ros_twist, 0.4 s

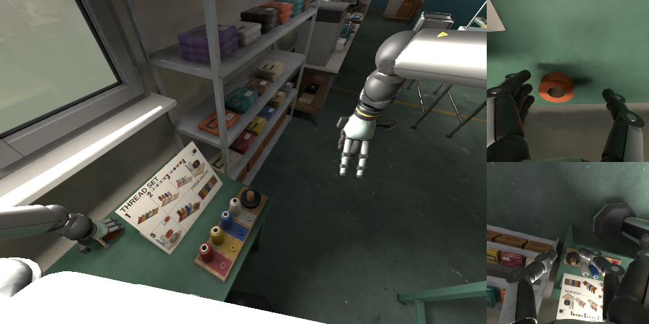R 607 -247 1221, 3 0 -100, -100 0 -3, 34, tips 0 -27 145, 23 103 129, 0 25 147, -23 102 130. L 298 645 861, 13 27 -95, -89 46 1, 114, tips 0 66 145, 23 -65 146, 0 -65 146, -23 -64 147. Base. Camera 132 15 1648, 65 11 -75, 16 -99 0

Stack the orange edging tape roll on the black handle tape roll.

right_twist: {linear: {x: 0.000, y: 0.000, z: 0.000}, angular: {x: 0.00, y: 0.00, z: 0.00}}
right_gripper: {position: 0.034}
right_thumb: {thumb_x: 0.000, thumb_y: 0.000, thumb_z: 0.000}
right_index: {index_x: 0.000, index_y: 0.000, index_z: 0.000}
right_middle: {middle_x: 0.000, middle_y: 0.000, middle_z: 0.000}
right_ring: {ring_x: 0.000, ring_y: 0.000, ring_z: 0.000}
left_twist: {linear: {x: 0.091, y: 0.067, z: -0.046}, angular: {x: -0.03, y: 0.01, z: 0.11}}
left_gripper: {position: 0.113}
left_thumb: {thumb_x: 0.000, thumb_y: 0.000, thumb_z: 0.000}
left_index: {index_x: 0.000, index_y: 0.000, index_z: 0.000}
left_middle: {middle_x: 0.000, middle_y: 0.000, middle_z: 0.000}
left_ring: {ring_x: 0.000, ring_y: 0.000, ring_z: 0.000}
cmd_vel: {linear: {x: 0.000, y: 0.000}, angular: {z: 0.000}}
